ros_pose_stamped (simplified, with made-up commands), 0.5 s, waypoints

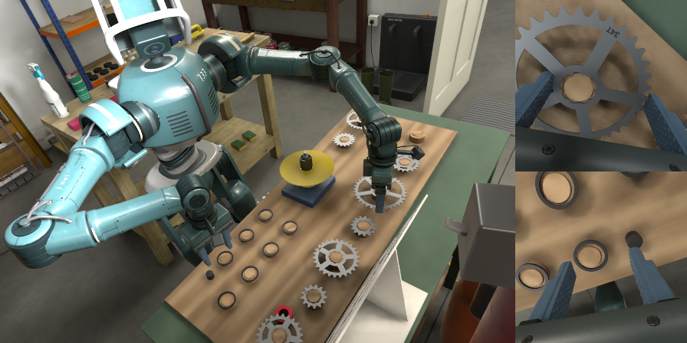R 362 -228 74, 1 0 -100, -15 -99 0, 56. L 596 169 44, 1 0 -100, 42 -91 1, 95. Base. Camera 868 -501 774, -56 51 -65, 76 62 -17
right_pose: {position: {x: 0.3618, y: -0.2276, z: 0.0739}, orientation: {x: -0.997, y: 0.075, z: -0.006, w: 0.000}}
right_gripper: {position: 0.0565}
left_pose: {position: {x: 0.5964, y: 0.1693, z: 0.0437}, orientation: {x: 0.977, y: 0.214, z: 0.003, w: 0.002}}
left_gripper: {position: 0.0947}
base: {forward: 0.0000, left: 0.0000, turn_left: 0.000}

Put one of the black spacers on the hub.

right_pose: {position: {x: 0.3581, y: -0.2129, z: 0.0595}, orientation: {x: -0.997, y: 0.071, z: -0.003, w: 0.006}}
left_pose: {position: {x: 0.5952, y: 0.1683, z: 0.0506}, orientation: {x: 0.977, y: 0.214, z: 0.003, w: 0.003}}
left_gripper: {position: 0.0876}
base: {forward: 0.0000, left: 0.0003, turn_left: 0.000}
